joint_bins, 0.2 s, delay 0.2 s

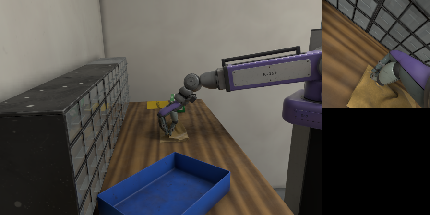R joints 63 81 8 20 -48 -26, 367 -487 35, 6 6 -100, 71 -70 0, 0, tips 16 40 123, 21 54 121, 5 50 124, -12 47 120, -28 50 106. Torso joints 673. Camera 1093 163 423, -70 -66 -28, -68 73 -3

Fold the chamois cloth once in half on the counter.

127 126 128 128 130 128 0 128 128 128 128 128 128 128 128 128 128 128 128 128 128 128 128
